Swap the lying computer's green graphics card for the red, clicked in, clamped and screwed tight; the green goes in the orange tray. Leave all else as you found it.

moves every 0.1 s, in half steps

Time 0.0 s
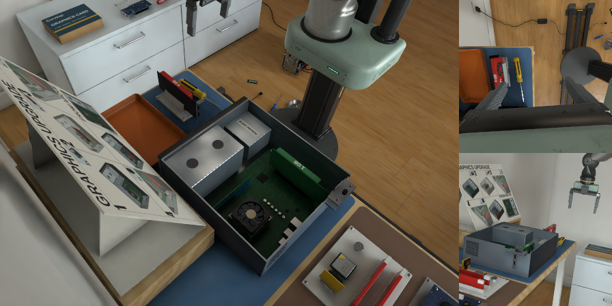C554 R492629444490599504565503576110e566526481

R500500500500500500460
R501500493499506502460
R502498481495514503460
R507496459488526508480
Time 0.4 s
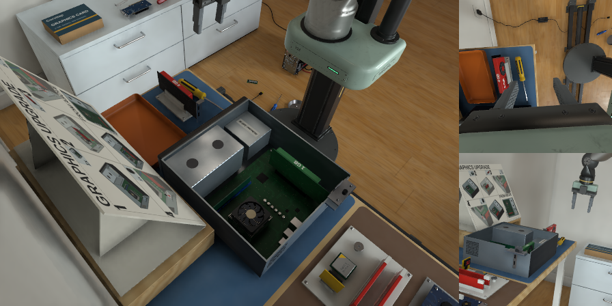C554 R493629441488599502571507570051e567526481

R512494438479542513500
R523490418467558515500
R534488406459568515500
R543488403453572510500
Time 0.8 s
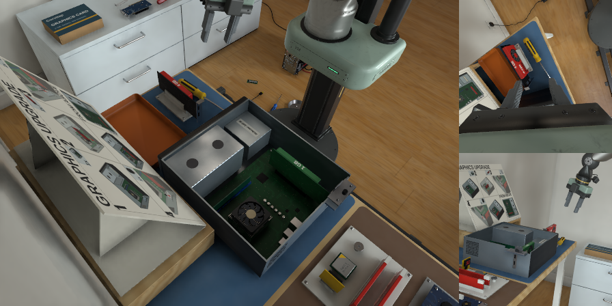C554 R499627423474595484592529527050e572525482

R553490411448568504500
R558490421443564497500
R561490423441560490500
R561492423438558480500
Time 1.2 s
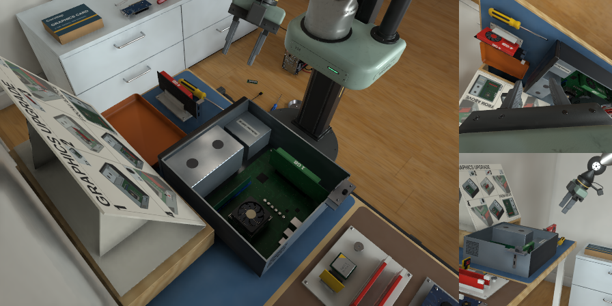C554 R512625405465585460592523469050e579524486

R562494422439556473500
R559494422446552468500
R555498424454548462500
R550500427462544458500
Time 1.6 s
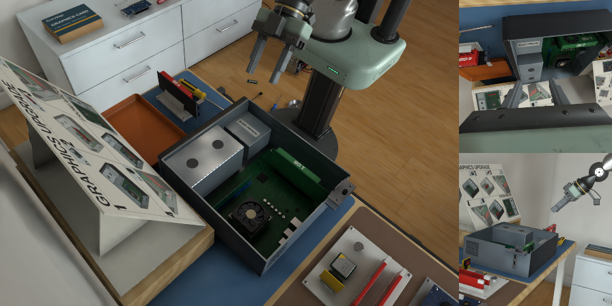C554 R523624391466575444576487437050e580524484

R544500438474536463500
R538502448485530467500
R534502453489528470500
R533504454489530470500
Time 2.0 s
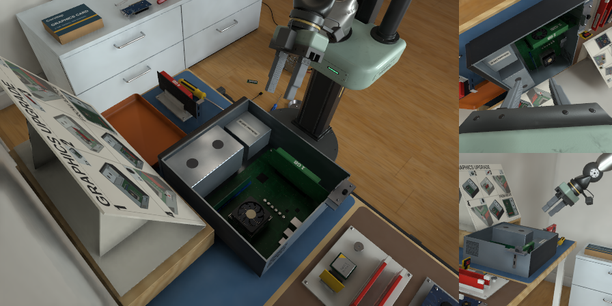C554 R532625377472575440548457423050e578525478

R538506448495538459500
R550508433500550446500e492512444
R557512425509558442500e494518428
R554512428515562445500
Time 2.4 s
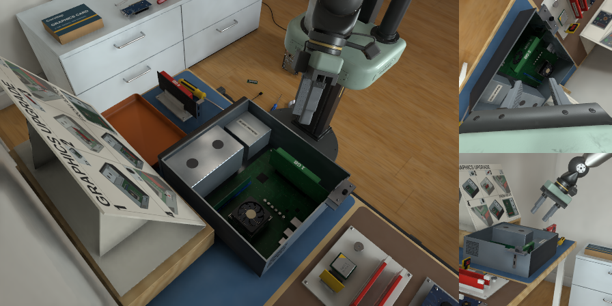C554 R541626365481584450504450414050e578527466

R557514428521564450500
R553514432526566456500
R553516432528570463500
R554516431531574469500
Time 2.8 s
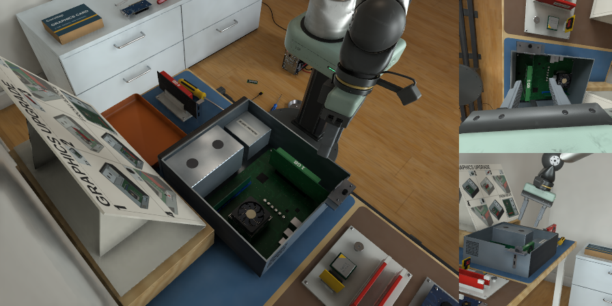C554 R555630348493597478439478423050e581537444

R551514435530568476500
R542512446527558483500
R529508462519544490500
R520506472512528495500
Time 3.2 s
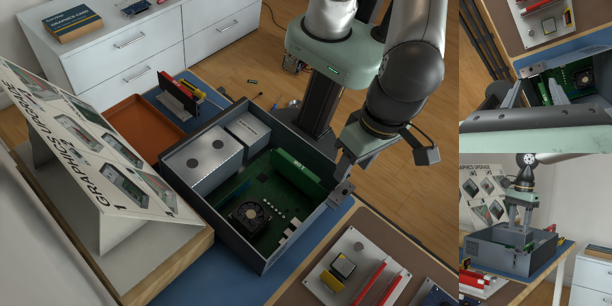C554 R564632337500600498413499451050e584552425

R510502488507514498500
hold
R500500500500502500500
hold
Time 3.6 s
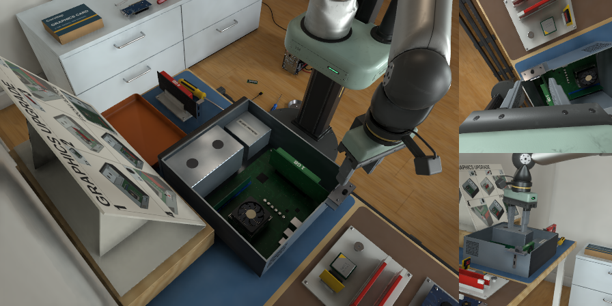C554 R565632336500600500410500455050e585555422

hold
R500506500500500500466
R502514501
R505528504
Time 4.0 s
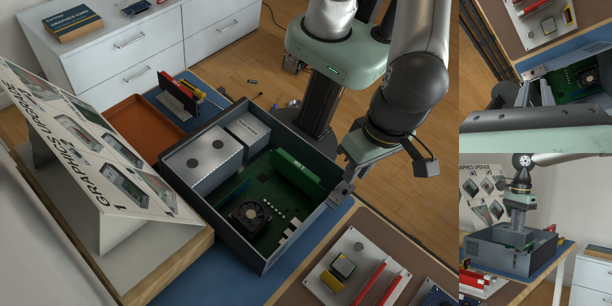C554 R565635336500600500410500456016e585555422

R507536504
R507542504
R506544502500502500500
R504540501
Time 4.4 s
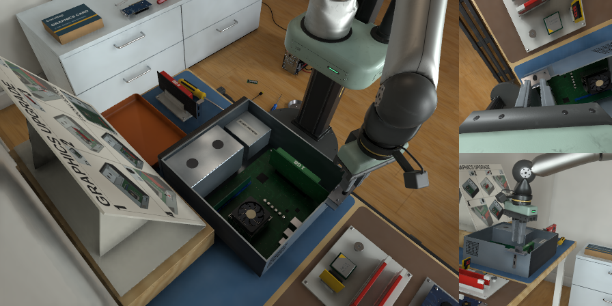C554 R566644337500600500410500456016e586557421

R503536500
R502528501
R502522501
R500514500
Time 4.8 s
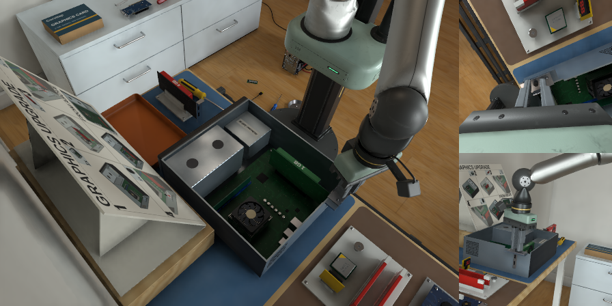C554 R567649337500600500410500456016e586558419

R500508500
hold
hold
hold
R500500500500500500484
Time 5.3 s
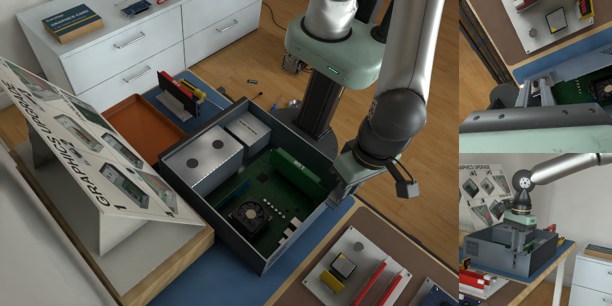C554 R567650337500600500410500456016e586559419

hold
R500500500
hold
R500500500500474500500
R500500500500426500500
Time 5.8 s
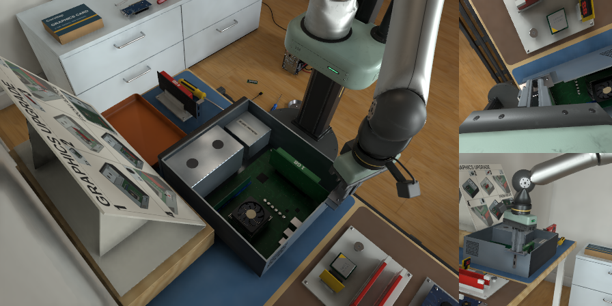C554 R567650337500600500414500449009e586558419

R500500500500394500500
R500500500500386500500
R500500500500384500500
R500500500501384498500
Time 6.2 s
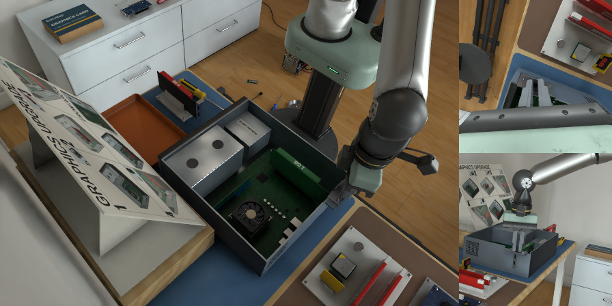C554 R567650337499600500481500402009e580557420

R500500500501384498500
R500500500500384500500
R498500499500384500500
R500500497500384500500
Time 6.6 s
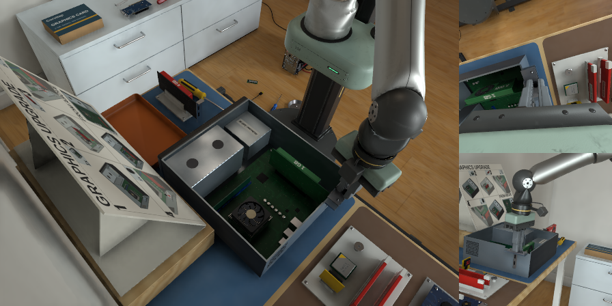C554 R567650337499600500555500417009e573558421

R500500497500384500500
R500500497500384500500
R500500497500384500500
R500500497498384499500
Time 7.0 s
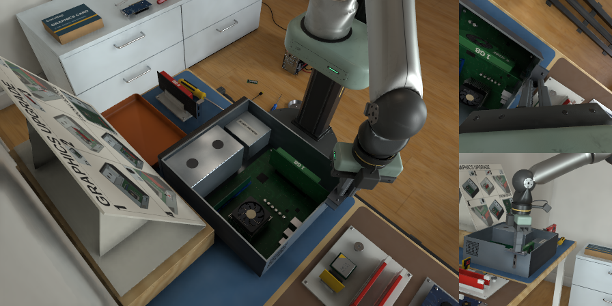C554 R566650337499600500600501501009e566559421

R501500498498384499500
R501500498500384500500
R501500498500402500500
R501500498500436500500
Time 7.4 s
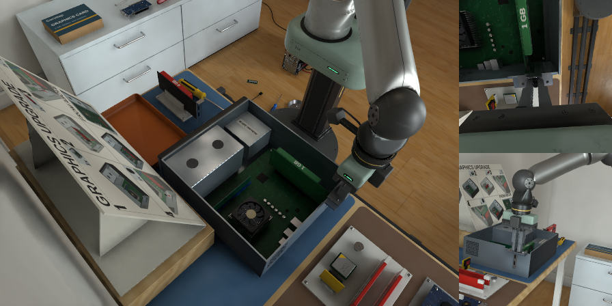C554 R566650337500600500566500575009e560560422

R501500498500468500510
R501500498500488500507
hold
hold
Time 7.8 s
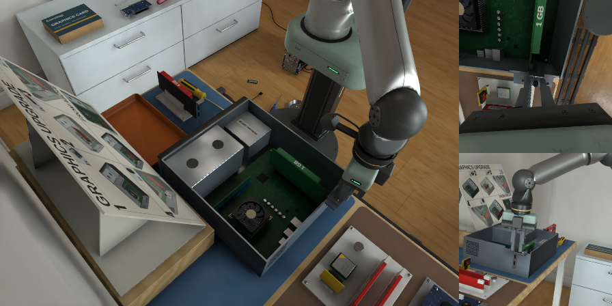C554 R567650337500600500554500584016e559561422

R500492500500526500500
R500474500500568500500
R500470500500598500500e519486508
R500484500498606499500
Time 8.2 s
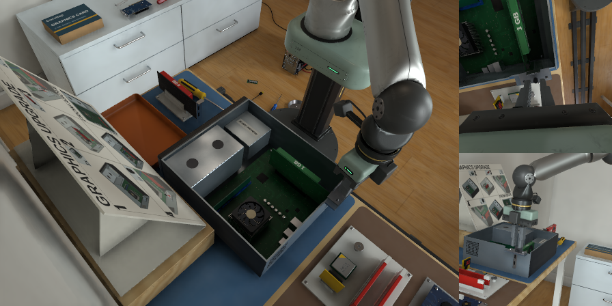C554 R567646337500600500585500552016e562558423

R500500500500606500500
R503500500500606500500
R500500500500606500500
R499500502500608500500
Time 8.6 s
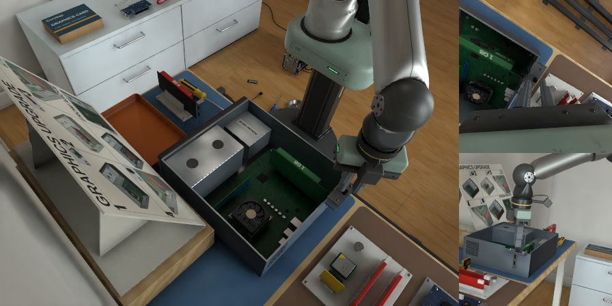C554 R567646337500600500597500474016e568557422

R500500500500608500500
R500500500500606500500
R500500500500606500500
R500500500500606500500
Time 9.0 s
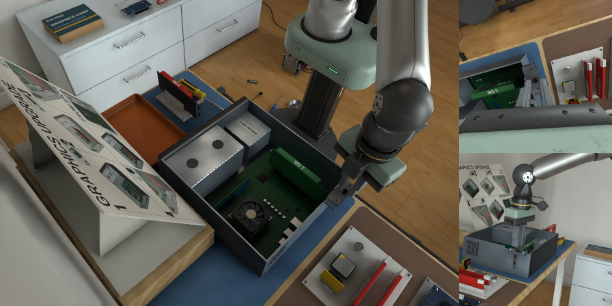C554 R567646337500600500547500412016e574556422

R500500500500608500500
R500500500498608499500
R500500500500606500500
R500500500500606500500
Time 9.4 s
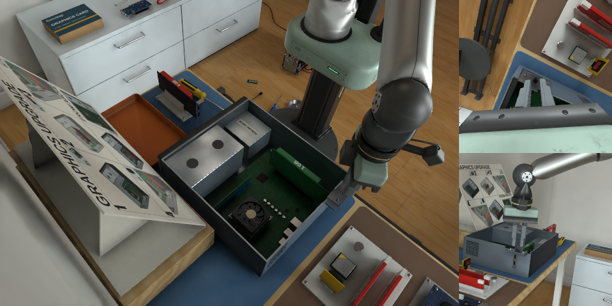C554 R566646337500600500467500406016e580556421

R500510500500606500500
R500526500500608500500
R500530500500582500500
R500516500500538500500
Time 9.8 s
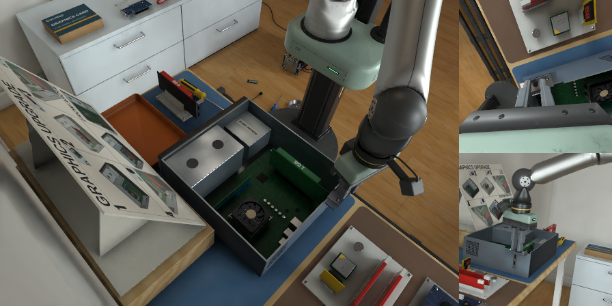C554 R567650337500600500412500453016e585558419

hold
hold
hold
R500498500500500500484
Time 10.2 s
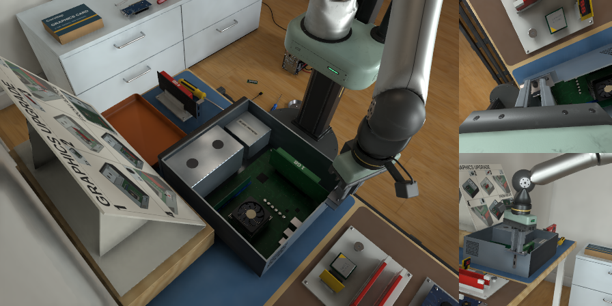C554 R567650337500600500410500456014e585559419

hold
hold
hold
R500500500500474500500
R500500500499426502500
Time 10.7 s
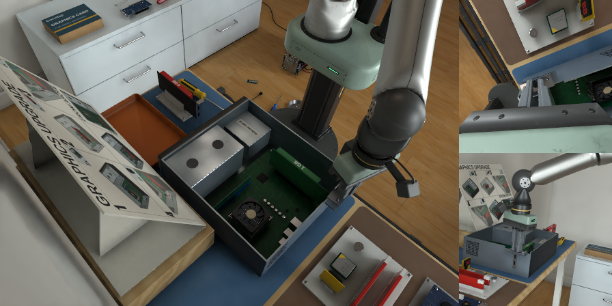C554 R567650337500600500411500454009e585559419

R500500500499394502500
R500500500500386500500
R500500500500384500500
R500500500500384500500
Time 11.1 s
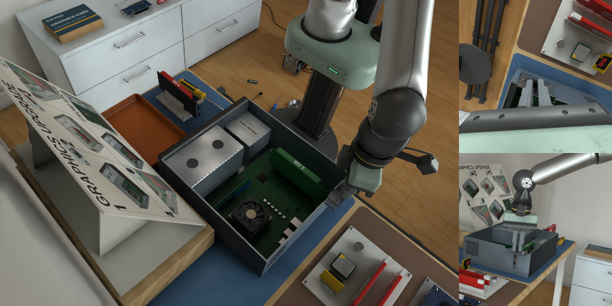C554 R567650337500600500480499402009e579557420

R500500500500384500500
R500500500501384498500
R501500498500384500500
R501500498500384500500
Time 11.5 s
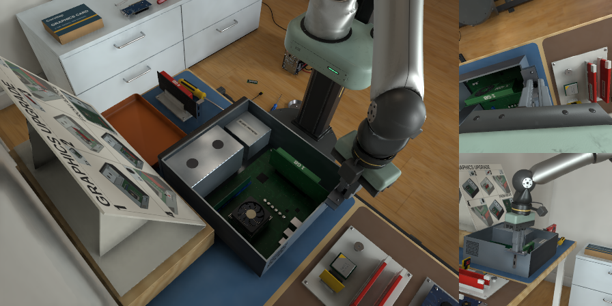C554 R567650337500600500555500416009e572558421

R501500498500384500500
R501500498500384500500
R501500498500382500500
R501500498500382500500
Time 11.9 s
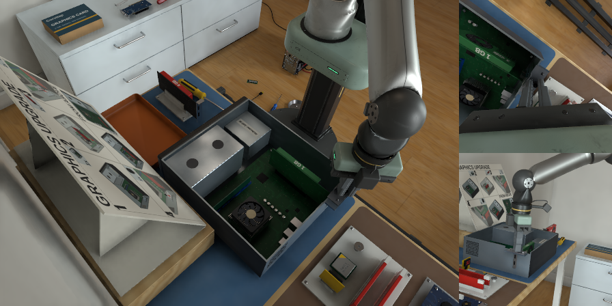C554 R566650337500600500600500490009e566559421

R501500498500384500500e462510502
R501500498500384500500
R501500498500404500500
R501500498500438500500
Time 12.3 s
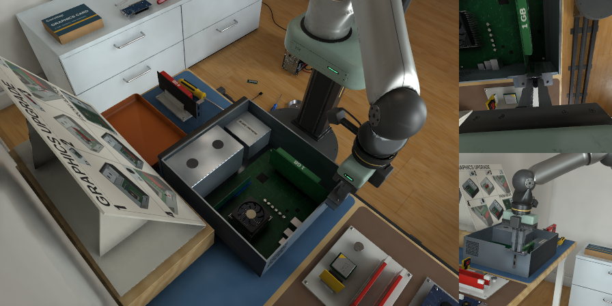C554 R566650337499600500566500575009e559561422

R501500498498468499510
R501500498498488499507
hold
hold
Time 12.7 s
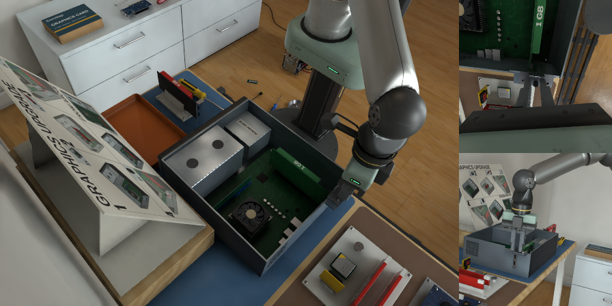C554 R567650337500600499555501584016e558561422

R500492500501526498500
R500474500501568498500
R500472500500598500500
R502484501500606500500
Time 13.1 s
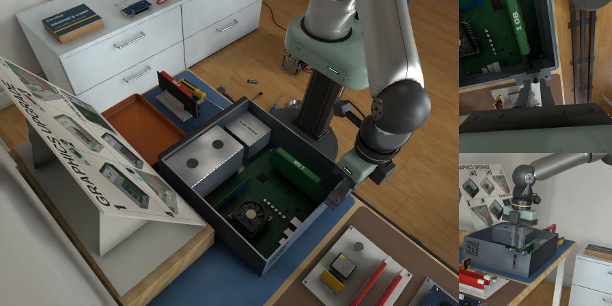C554 R567646337500600500585500552016e561559423

R500498500500606500500
R500500500500606500500
R500500500500606500500
R500500500500608500500
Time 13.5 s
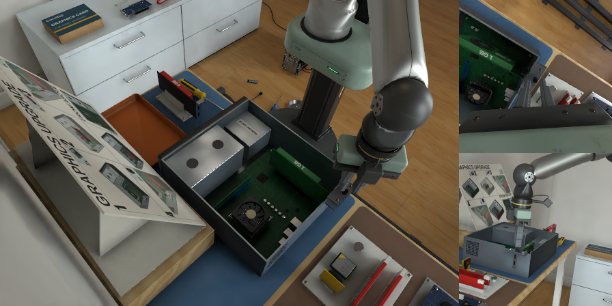C554 R567646337500600500596500473016e568557423

R500500500500606500500
R500500500500606500500
R500500500500606500500
R500500500500606500500
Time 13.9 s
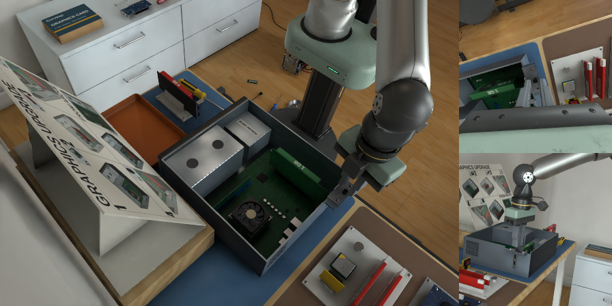C554 R567646337500600500547500412016e574556422

R500500500500608500500
R500500500500608500500
R500500500500606500500
R500500500500606500500
